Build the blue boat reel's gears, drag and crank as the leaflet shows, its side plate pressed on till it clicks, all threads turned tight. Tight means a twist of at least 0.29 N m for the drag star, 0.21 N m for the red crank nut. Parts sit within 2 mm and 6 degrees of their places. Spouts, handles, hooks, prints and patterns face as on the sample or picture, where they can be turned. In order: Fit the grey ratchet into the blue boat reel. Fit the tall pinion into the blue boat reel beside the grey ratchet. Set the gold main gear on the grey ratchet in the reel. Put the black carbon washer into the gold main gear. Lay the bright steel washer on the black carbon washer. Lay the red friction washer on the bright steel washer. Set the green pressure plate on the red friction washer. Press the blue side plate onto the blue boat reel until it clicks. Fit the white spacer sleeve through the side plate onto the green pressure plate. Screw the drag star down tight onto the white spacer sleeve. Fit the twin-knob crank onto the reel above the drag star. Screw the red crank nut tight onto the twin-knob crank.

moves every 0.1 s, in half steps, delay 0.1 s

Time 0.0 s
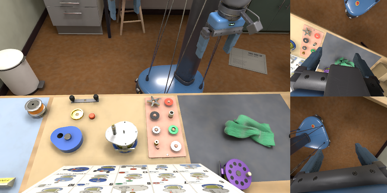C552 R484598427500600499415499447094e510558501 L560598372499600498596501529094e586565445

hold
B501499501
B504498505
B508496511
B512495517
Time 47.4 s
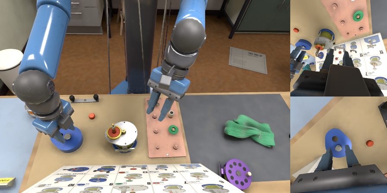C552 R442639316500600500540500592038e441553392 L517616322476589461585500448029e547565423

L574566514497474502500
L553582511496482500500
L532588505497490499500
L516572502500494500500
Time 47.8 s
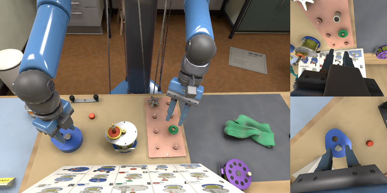C552 R442639317500600500540500592038e441553392 L529633324481588456592500461029e548565427

L506546501
L501522502
hold
hold
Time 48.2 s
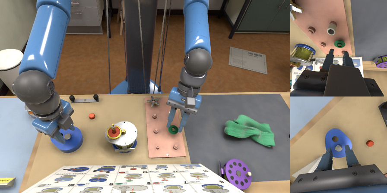C552 R442639316500600500540500592038e441553392 L530639324482588456592500462029e548565426

hold
hold
L498510501
L498518501
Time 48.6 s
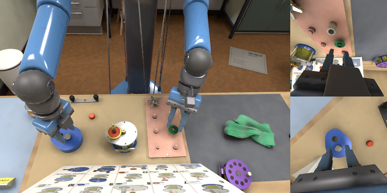C552 R442639316500600500540500592038e441553392 L529641324482588456592500462029e547565426

L500522500
L499520498
L498512501
hold
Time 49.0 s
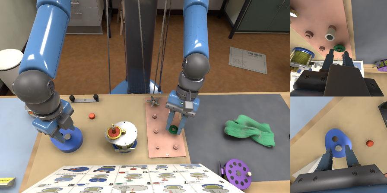C552 R442639316500600500540500592038e441553392 L529644324482588456592500462029e547565425

L501500502
L501500502500500500485
hold
hold
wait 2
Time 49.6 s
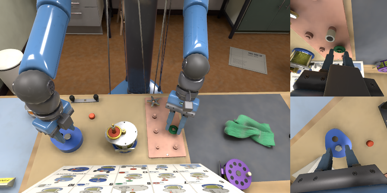C552 R442639316500600500540500592038e441553392 L529644324482588456592500462023e547565425

hold
hold
L500498500500500500497
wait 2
L500500500
R500500500 L500498500
R500510500 L500486500
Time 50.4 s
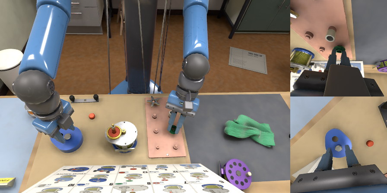C552 R442639316500600500540500592038e441553392 L529644324482588456592500462016e547565425

R500518500 L497468499
R502522499500498500500 L493442500500502500500
R502522499500498500476 L486420497500504500500
R500514500 L472410494500506500500
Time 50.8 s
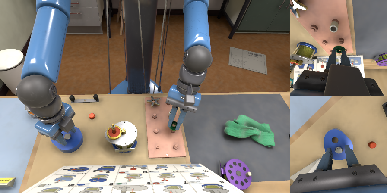C552 R442644316500600500539500592038e441551388 L528632324481588457592500460016e548565428

L459414491500510500500
L439428487500516500500
L423444483500520500500
L409466480500522500500
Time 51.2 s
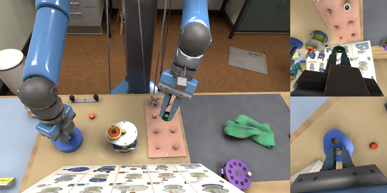C552 R442644316500600500539500592020e441551388 L515616321477588459587500451016e547565423

L403484479500524500500
R500500500500500500493 L402494480501526502500
R500500500500500500504 L401498483501526502500
L404502484500524500500
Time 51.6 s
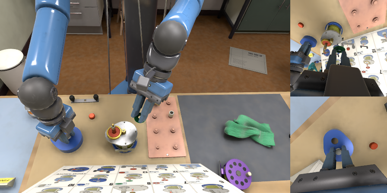C552 R442644316500600500539500592020e441551388 L493614317470588464576500435016e542564412

L413504483498522501500
L437508488498516501500
L465510494501508502500
L487506499501504502500
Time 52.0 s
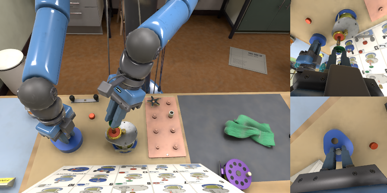C552 R442644316500600500539500592020e441551388 L479616314465588468568500427016e536562404

L498502501
hold
hold
L500510500
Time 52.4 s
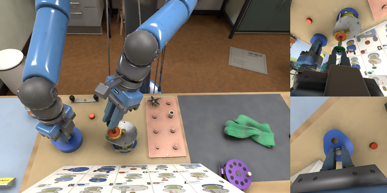C552 R442644316500600500539500592020e441551388 L479616314465588468567500426016e536562404

L500520500
L500522500
L500522500
L500530500
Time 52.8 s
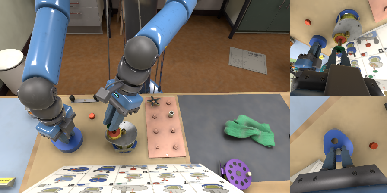C552 R442644316500600500539500592020e441551388 L479621314465588468567500426016e536561404

L500536500
L500534500
L500530500500500500505
L501518502
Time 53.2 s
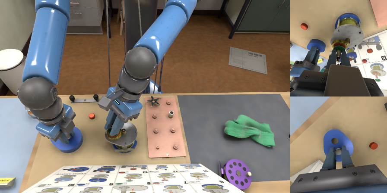C552 R442644316500600500539500592020e441551388 L479628314465588468567500426016e536561403

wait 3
L500500500
hold
hold
R501486502 L500482500
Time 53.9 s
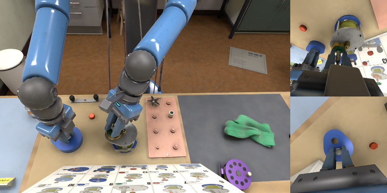C552 R442644316500600500539500592020e441551388 L479629314465588468567500426021e536561403

R501468502 L504462502500498500508
R504442500 L525442513500494500500
R511420502500498500500 L550432525502488499500
R523408502500496500500 L573444539502482499500
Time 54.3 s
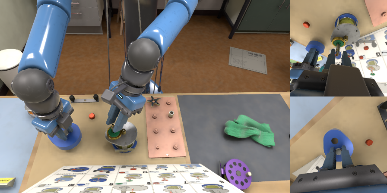C552 R443633316500600500538500592020e441554394 L484618317467588467571501429030e539563408

R534410502500494500500 L590466547501478497500
R550418501501492502500 L597484551502476499500
R565430501501490502500 L599496550502476499500
R579448501502486499500 L601508549502474499500
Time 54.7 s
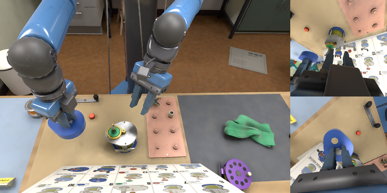C552 R453615317499600500533500594020e445555396 L504613328473589462582501443029e547565425

R588466503502484499500 L595520548501476497500
R595482503500484500500 L587540546501478497500
R598492504500484500500 L578560540500480500500
R596498502499484498500 L559580529500484500500
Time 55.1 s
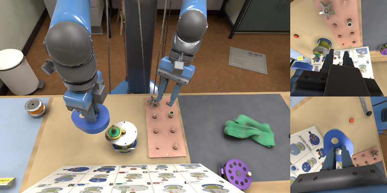C552 R474610317499600500521500598020e452553394 L524621337480589459590500457029e550564440

R596502502499484498500 L536588519499490498500
R594504501500484500500 L518572510
R585504502502484499500 L508550505
R560506501501490497500 L500524500
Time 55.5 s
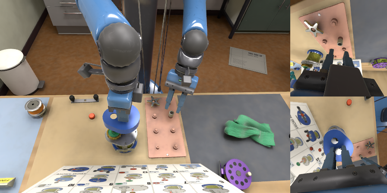C552 R494611318499600500509500600020e461549390 L529637340482589458592500461029e550563441

R534510502499494498500
R514508503
hold
hold
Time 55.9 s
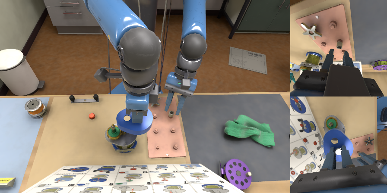C552 R499612318500600500506500600020e463548390 L529638340483589458592500461029e550563441

hold
R483500496
R468500495
R453508494
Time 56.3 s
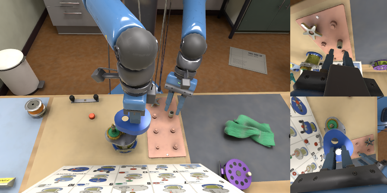C552 R495612317500600500506500600020e462549390 L529638340483589458592500461029e550563441

R446522494
R465542497
R487556499
R500552500 L503500501
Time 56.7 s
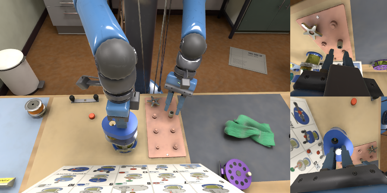C552 R488622317500600500506500600020e459550390 L529638340483589458592500461029e550563441

R502540499
R500528500
R498518501
R498508501
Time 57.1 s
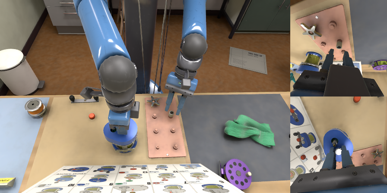C552 R488628317500600500506500600020e459548388 L529638340483589458592500461029e550563441

R500502500
hold
hold
R500504500
R500506500
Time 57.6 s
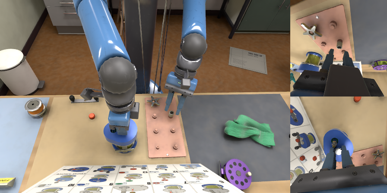C552 R488628316500600500506500600020e459548388 L529638340483589458592500461029e550563441

R501510502
R500512500
R500514500
R498518501
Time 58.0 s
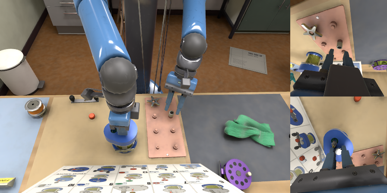C552 R488628317500600500506500600020e460548388 L529638340483589458592500461029e550563441

R498522501
R498524501
hold
R498522501
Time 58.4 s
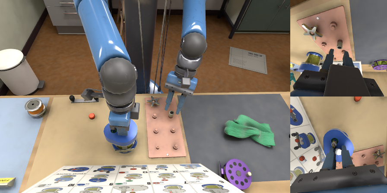C552 R488629317500600500507500600020e460547387 L529638340483589458592500461029e550563441

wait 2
R498518501
R498514501
R498510501
R498504501
